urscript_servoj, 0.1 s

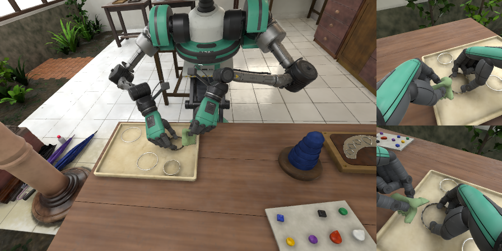R joints 45 48 -36 114 55 -61 48, 547 -104 21, -6 49 -87, 99 10 -1, 19, tips 15 23 124, 16 70 125, 6 44 74, -10 40 66, -21 39 59. L joints 69 34 -64 116 37 -70 85, 524 -42 57, 1 -50 -86, -100 -1 0, 0, tips 17 -43 123, 16 -59 124, 7 -45 62, -10 -43 56, -22 -42 51. Torso joints 163. Base. Camera 951 39 515, -70 -14 -70, -11 99 -9
servoj([0.7865, 0.8296, -0.6272, 1.9856, 0.9598, -1.0608, 0.8417]) # right
rq_move(206) # right
set_thumb([0.015, 0.023, 0.124]) # right
set_index([0.016, 0.070, 0.125]) # right
set_middle([0.006, 0.044, 0.074]) # right
set_ring([-0.010, 0.040, 0.066]) # right
set_little([-0.021, 0.039, 0.059]) # right
servoj([1.2096, 0.5933, -1.1173, 2.0292, 0.6510, -1.2191, 1.4758]) # left
rq_move(255) # left
set_thumb([0.017, -0.043, 0.123]) # left
set_index([0.016, -0.059, 0.124]) # left
set_middle([0.007, -0.045, 0.062]) # left
set_ring([-0.010, -0.043, 0.056]) # left
set_little([-0.022, -0.042, 0.051]) # left
set_torso([0.163])
set_base([0.000, 0.000, 0.0000])

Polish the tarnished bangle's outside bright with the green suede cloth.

servoj([0.7874, 0.8398, -0.6179, 1.9660, 0.9848, -1.0524, 0.8152]) # right
rq_move(187) # right
set_thumb([0.015, 0.018, 0.124]) # right
set_index([0.015, 0.075, 0.125]) # right
set_middle([0.006, 0.044, 0.071]) # right
set_ring([-0.010, 0.040, 0.063]) # right
set_little([-0.021, 0.039, 0.057]) # right
set_thumb([0.017, -0.050, 0.121]) # left
set_index([0.017, -0.052, 0.122]) # left
set_ring([-0.011, -0.043, 0.056]) # left
set_little([-0.022, -0.042, 0.050]) # left
set_base([0.000, 0.000, 0.0001])
